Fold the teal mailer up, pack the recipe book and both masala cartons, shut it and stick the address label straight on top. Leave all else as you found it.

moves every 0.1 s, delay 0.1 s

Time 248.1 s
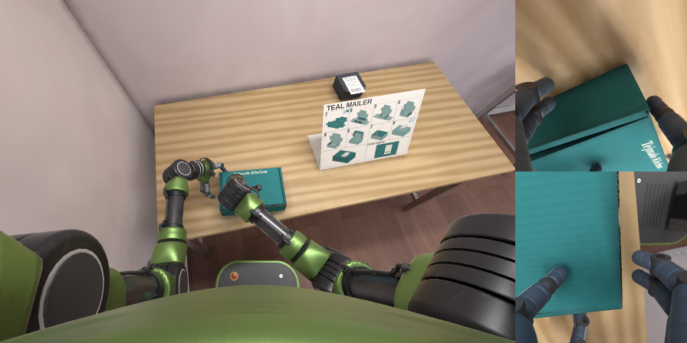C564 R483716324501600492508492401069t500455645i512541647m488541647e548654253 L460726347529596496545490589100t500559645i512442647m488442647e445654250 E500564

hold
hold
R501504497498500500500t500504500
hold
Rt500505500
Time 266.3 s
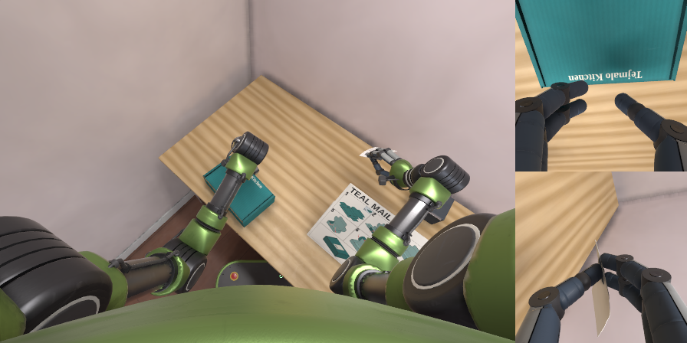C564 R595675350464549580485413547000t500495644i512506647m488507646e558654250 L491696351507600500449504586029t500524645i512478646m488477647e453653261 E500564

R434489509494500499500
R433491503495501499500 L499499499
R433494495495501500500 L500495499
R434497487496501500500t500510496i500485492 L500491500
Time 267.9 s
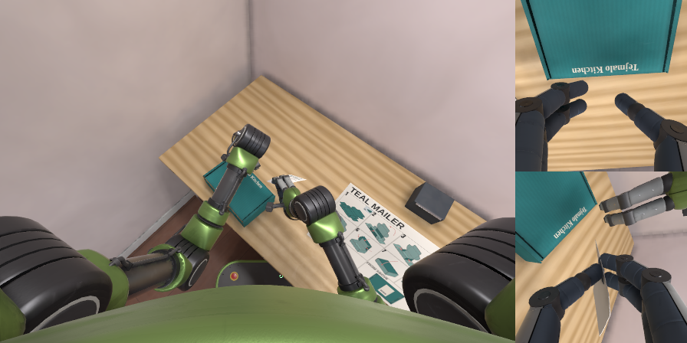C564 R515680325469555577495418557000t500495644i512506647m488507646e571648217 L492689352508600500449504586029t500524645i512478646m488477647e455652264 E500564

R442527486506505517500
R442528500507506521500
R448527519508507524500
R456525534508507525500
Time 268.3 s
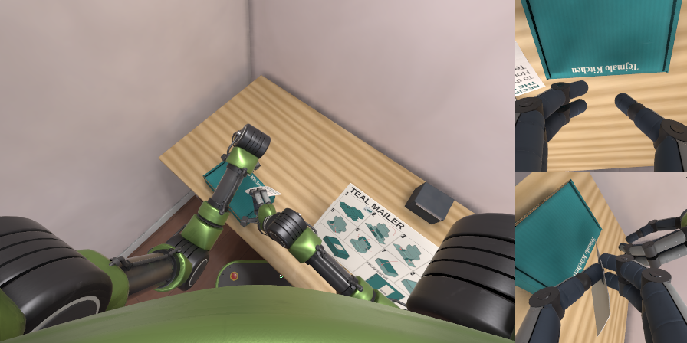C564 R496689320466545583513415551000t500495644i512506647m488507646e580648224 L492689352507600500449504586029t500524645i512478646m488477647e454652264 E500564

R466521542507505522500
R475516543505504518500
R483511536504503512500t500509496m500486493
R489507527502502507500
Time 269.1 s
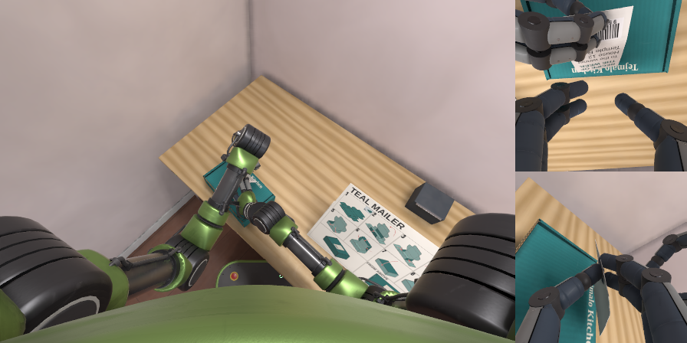C564 R480698338462525589543419541000t500495644i512506647m488507646e567653234 L492689352508600500449504586029t500524645i512478646m488477647e455652264 E500564

hold
R499504500504501506500
R499509501507502511500
R500514500507503510500
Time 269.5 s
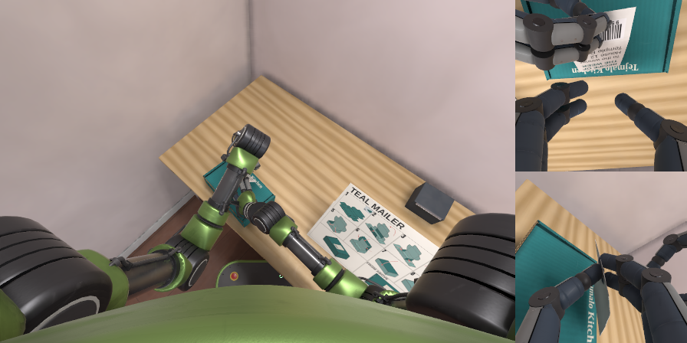C564 R479698339462522590546420539000t500495644i512506647m488507646e566653234 L492689352508600500449504586029t500524645i512478646m488477647e455652264 E500564

R500516499 L500501499
R497516496501501503500 L499507498
R493516494499500502500 L498516497
R491516492498500503500 L497524497
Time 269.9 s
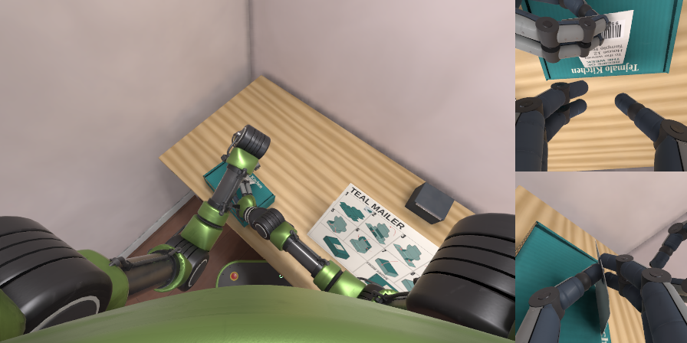C564 R479703339463515592553422534000t500495644i512506647m488507646e566653235 L492691352508600500449504586029t500524645i512478646m488477647e454652264 E500564

R491515492498500503500 L497530496
R494514493497500503500 L497533496
R495511495497500503500 L496533495
R497509496 L497529496501500499500
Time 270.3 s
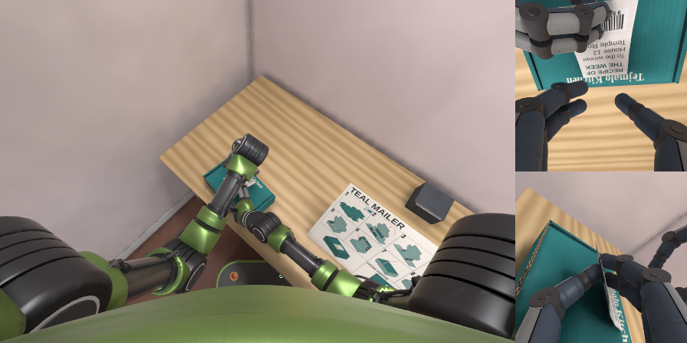C564 R477708337463516591555425536000t500495644i512506647m488507646e565653237 L491699351507600500449504586029t500524645i512478646m488477647e453653261 E500564

R497507497 L497524497
L498515498
hold
L500502499
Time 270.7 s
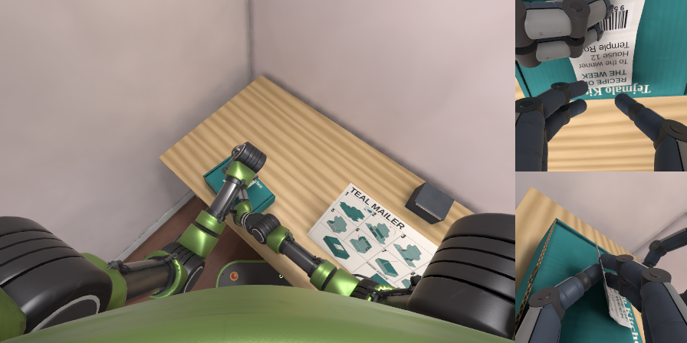C564 R476711336462517591556426537000t500495644i512506647m488507646e564654238 L490708350508600500449504586029t500524645i512478646m488477647e452653260 E500564

Rt500509497i500484492 L500500499
hold
hold
L499509499
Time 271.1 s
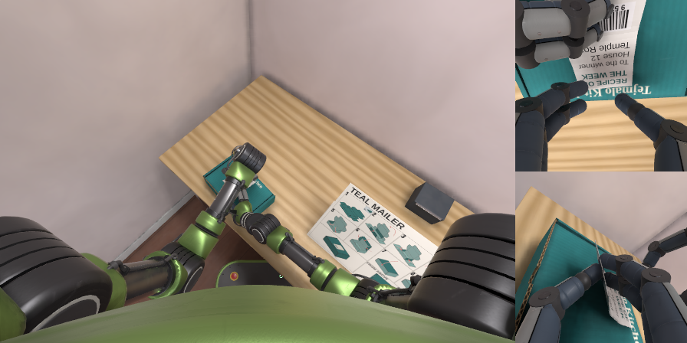C564 R476711336462517591556426537000t500494645i512506647m488507646e564654238 L490709350508600500449504586029t500524645i512478646m488477647e452653259 E500564

L499518498
L498523497
R501500500 L498521497
L499517498
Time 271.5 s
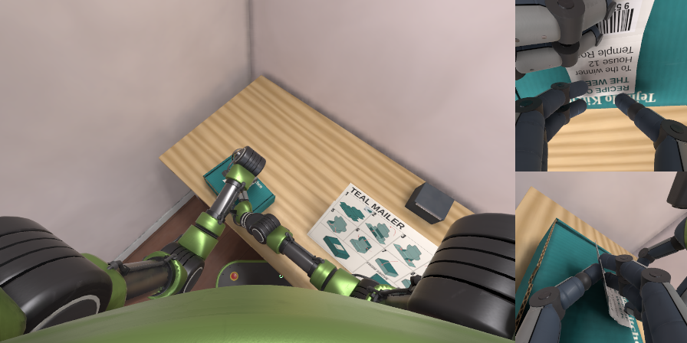C564 R476711336462517591556426537000t500494645i512506647m488507646e564654238 L490714350508600500449504586029t500524645i512478646m488477647e452653259 E500564

L500513499
hold
R500499499t500507497i500488494m500489495
Rt500503499i500496498m500496498 L500505498t500502501
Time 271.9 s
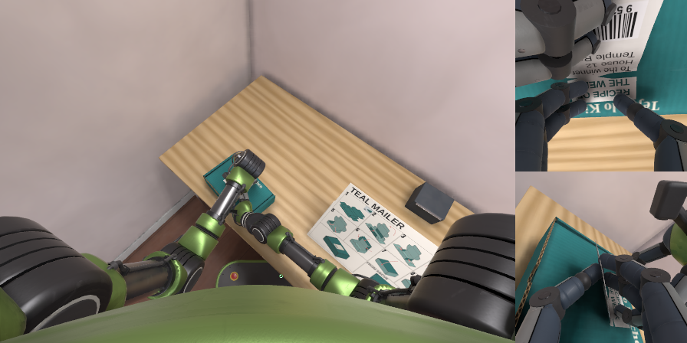C564 R476711336462517591556426537000t500494645i512506647m488507646e564654238 L490717350508600501449503586028t500522644i512477646m488477647e452653260 E500564

Rt500499500i500501500m500501500
Rt500498500i500502500m500502500 Lt500503502i500499500
Rt500496500i500503500m500503500
Rt500495500i500504500m500504500 Lt500504502
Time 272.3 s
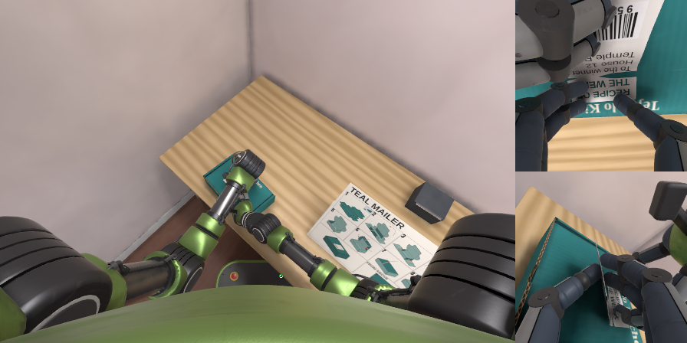C564 R476711337462517591556426537000t500493645i512508647m488509646e564654238 L490717350508600501449503586028t500522645i512477646m488477647e452653260 E500564

Ri500504500m500503500
Rt500496500m500501500
Rm500499500 Lt500505502
hold
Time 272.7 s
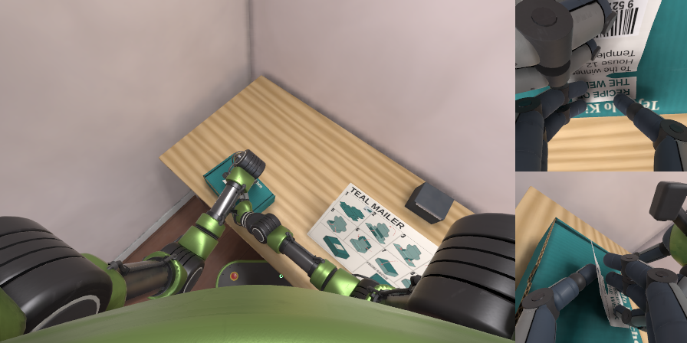C564 R476711337462517591556426537006t500488645i512511647m488512646e564654238 L490717350508600502449503586028t500522645i512477646m488477647e452653260 E500564

Li500500501
R498498498 Lt500506502
R496497497t500501500
R494494494
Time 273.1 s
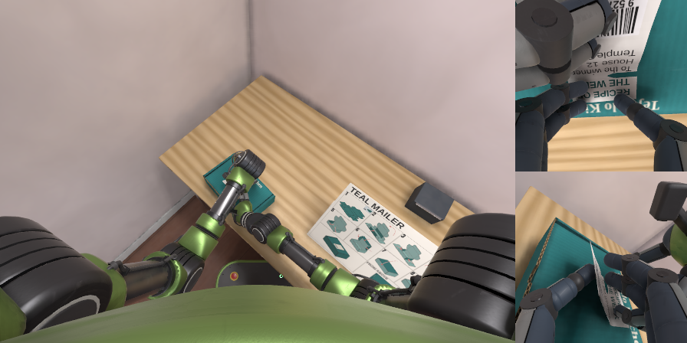C564 R476711336462517591556426537007t500487645i512512647m488510646e564654238 L490717350508600501449503586028t500523645i512478646m488477647e452653260 E500564

R491492492 Lt500506502i500499501
R489490490
R487491489t500502499 Lt500506502i500499500
R486493488 Li500499500
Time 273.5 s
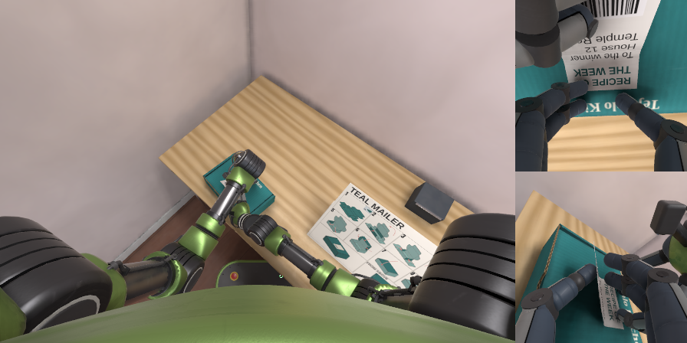C564 R473709334462517591556426537006t500488645i512512647m488510646e565654238 L490717350508600501449503586030t500525646i512478647m488477647e452653260 E500564

R485495488
R485498487
R486499488
R490500491
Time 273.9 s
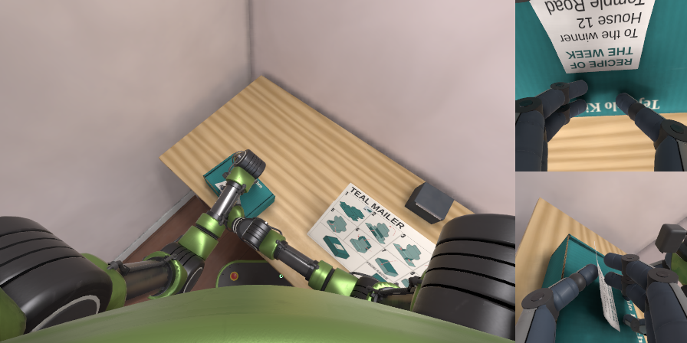C564 R468707330462517591556426537005t500489644i512512647m488510646e565654240 L490717350508600502449503586031t500525646i512477647m488477647e452653260 E500564

hold
Lt500504501
Rt500500501
hold
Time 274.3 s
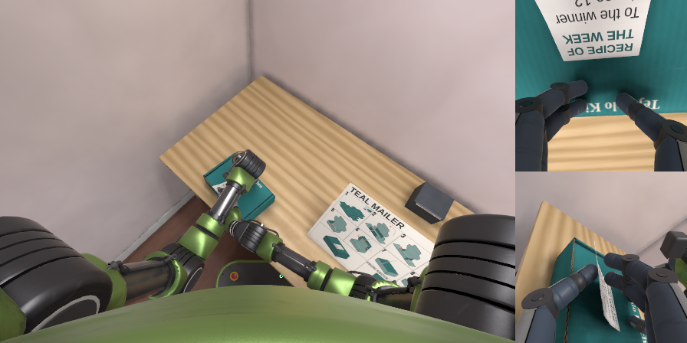C564 R467707329462517591556426537005t500489644i512512647m488510646e565654241 L490717350508600502449502586031t500525646i512477647m488477647e452653260 E500564

hold
Lt500503502
hold
R500501500
hold
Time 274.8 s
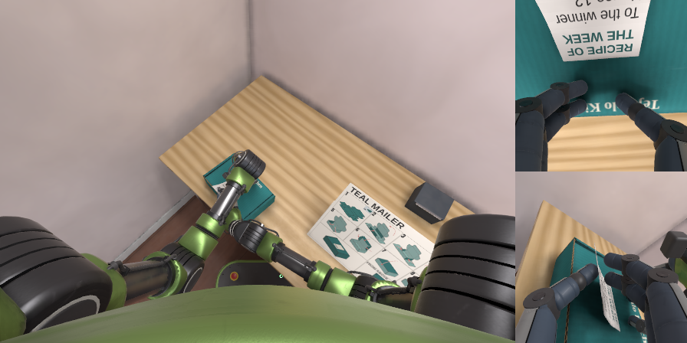C564 R467707328462517591556426537005t500489645i512512647m488510646e565654241 L490717350508600502449502586030t500524646i512477647m488477647e452653260 E500564

hold
Rt500500499
R500500500
Lt500504501
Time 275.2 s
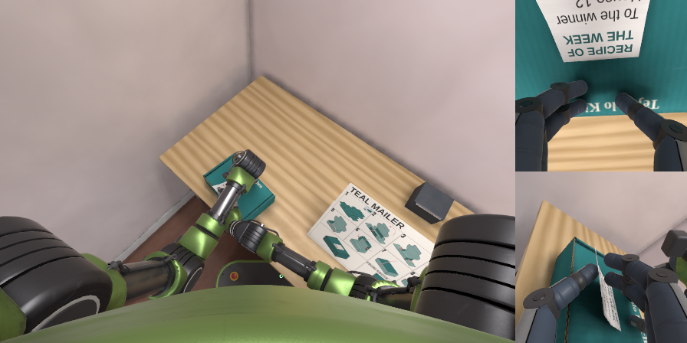C564 R467708329462517591556426537005t500489645i512512647m488510646e565654241 L490717350508600502449502586030t500524646i512477647m488477647e452653260 E500564

hold
Rt500498501i500495500m500497501
Lt500503501
Ri500494500m500496501
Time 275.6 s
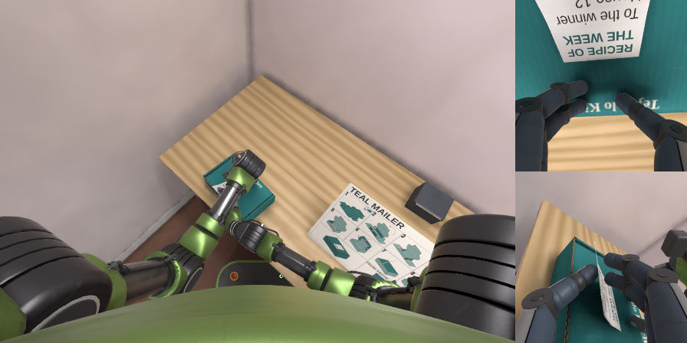C564 R467708329462517591556426537005t500489644i512512647m488510646e565654241 L490717350508600502449502586030t500524646i512477647m488477647e452653260 E500564

Ri500497500m500497500
Rt500503499i500498499m500498499
Rt500506497i500497497m500496497 Lt500503501
R501497501t500508496i500495497m500495497
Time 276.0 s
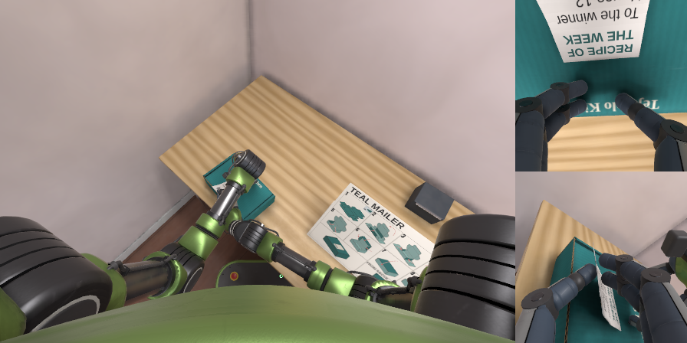C564 R467708329462517591556426537001t500487645i512506647m488506647e565654241 L490717350508600502449502586030t500524646i512477647m488477647e452653260 E500564

R504492503501500499500
R508486506t500506498 L500501498
R511481509502500498500 L501493499
R513480511503500497500 L503483502
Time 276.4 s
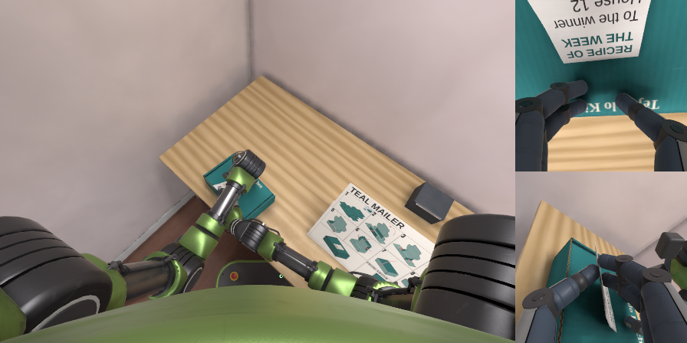C564 R468706329462517591556426537000t500491644i512505645m488505645e566654240 L490717350508600502449503586030t500525646i512477647m488477647e452653260 E500564

R515481513503500496500i500495498m500496498 L506472505t500501500
R517486514503500497500 L509466507t500498499
R519492515 L511464507
R519498515502500499500 L511467507t500498499
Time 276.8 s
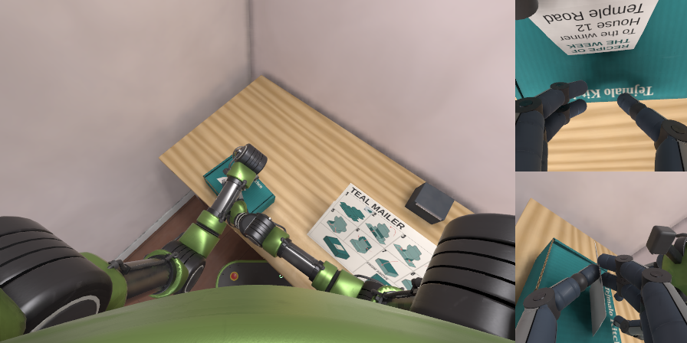C564 R473700333463515591553423535000t500491644i512505645m488505645e568653236 L491710351508600501449504586032t500526646i512477647m488477647e453653261 E500564

R518501515 L510471507
R515503513 L507479505t500499500
R512503510
R508502506
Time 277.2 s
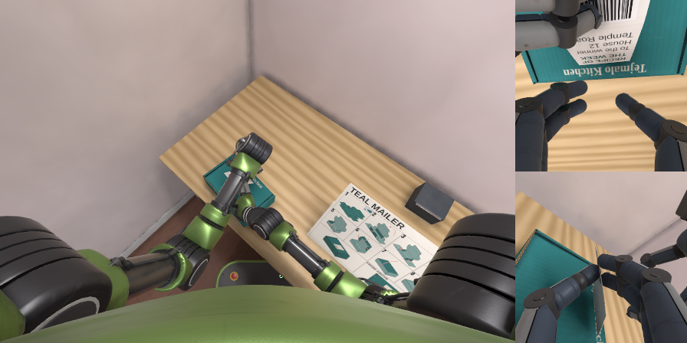C564 R479699339463514592552422534000t500491644i512505645m488505645e567653235 L495700354508600501449504586030t500525645i512477647m488477647e455652264 E500564

R505501503
hold
hold
hold
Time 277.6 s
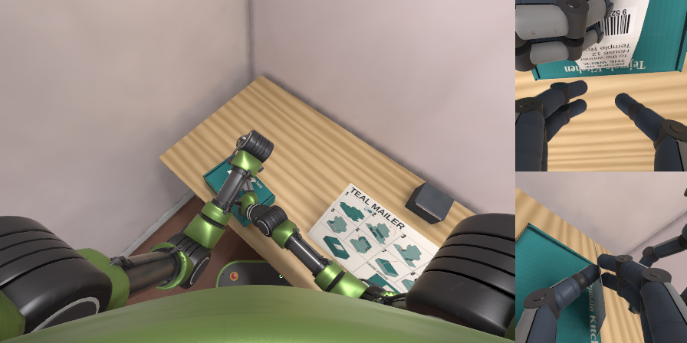C564 R481700341463514592552422533000t500491644i512505645m488505645e566653234 L495699354508600500449504586030t500524646i512477647m488477647e456652265 E500564

R500503499500499498500
R499507498499498496500
R496511495 L498504498499500501500
R493514492 L496510497499500503500
R491515491499500500500 L495516495499500504500
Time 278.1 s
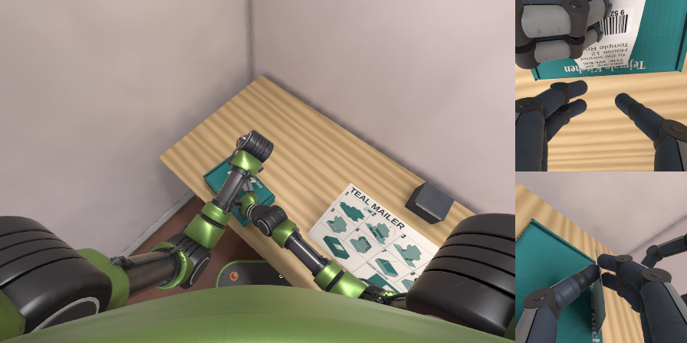C564 R481702340462516591549420535000t500491644i512505645m488505645e566653234 L495699354508600500449504586030t500524646i512477647m488477647e455652265 E500564

R491514492499500501500 L494519494499500504500
R493513494498500502500 L493521493499500504500
R495511495498500503500 L493521493
R497510496498500502500 L494518493
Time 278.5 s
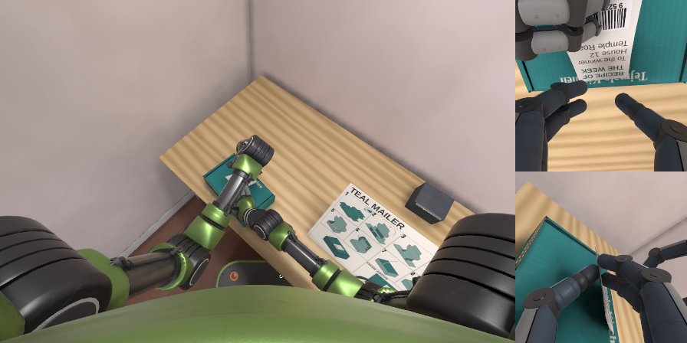C564 R478707338462517591550421536000t500491644i512505645m488505645e565653236 L493705352504600499449503586030t500524646i512477647m488477647e455652264 E500564

R498507497 L495515494
R499504498 L496509496
hold
hold
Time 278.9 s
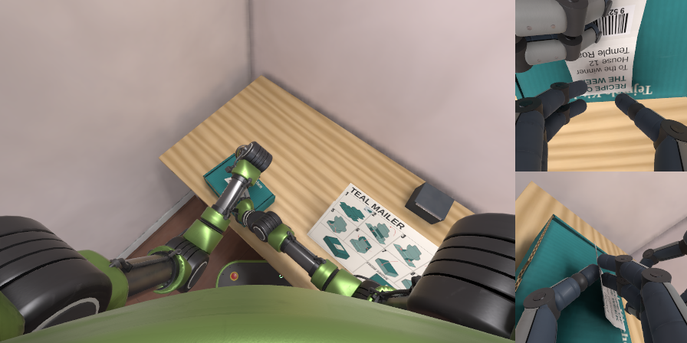C564 R477710337461518591551423537000t500491644i512505645m488505645e565653237 L491711351502600499449502586030t500524646i512477647m488477647e454653263 E500564

R500500499
hold
hold
hold
